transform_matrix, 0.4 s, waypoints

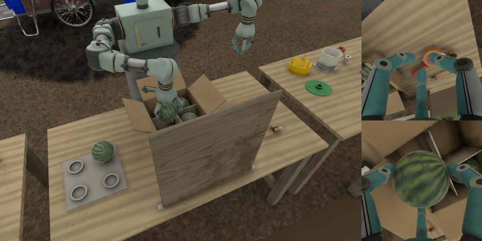R 556 -82 212, -12 0 -99, -51 86 6, 94, tips 0 -57 146, 47 27 146, -46 27 147. L 400 407 307, 0 0 -100, 2 100 0, 28, tips 0 22 146, 19 -11 147, -19 -11 147. Base. Camera 1257 -296 921, -63 25 -73, 39 92 -2
right matrix: -0.852 -0.509 -0.123 0.556 -0.513 0.858 -0.001 -0.082 0.106 0.063 -0.992 0.212; gripper: 0.094; thumb: 0.000 -0.057 0.146; index: 0.047 0.027 0.146; middle: -0.046 0.027 0.147
left matrix: -1.000 0.016 -0.002 0.400 0.016 1.000 -0.003 0.407 0.002 -0.003 -1.000 0.307; gripper: 0.028; thumb: 0.000 0.022 0.146; index: 0.019 -0.011 0.147; middle: -0.019 -0.011 0.147
base: 0.000 0.000 0.000

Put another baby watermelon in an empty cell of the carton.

right matrix: -0.852 -0.509 -0.123 0.557 -0.513 0.858 -0.001 -0.083 0.106 0.062 -0.992 0.130; gripper: 0.079; thumb: 0.000 -0.020 0.139; index: 0.003 -0.001 0.129; middle: -0.002 0.001 0.130
left matrix: -1.000 0.016 -0.001 0.400 0.016 1.000 -0.002 0.407 0.001 -0.002 -1.000 0.307; thumb: 0.000 0.023 0.146; index: 0.019 -0.012 0.146
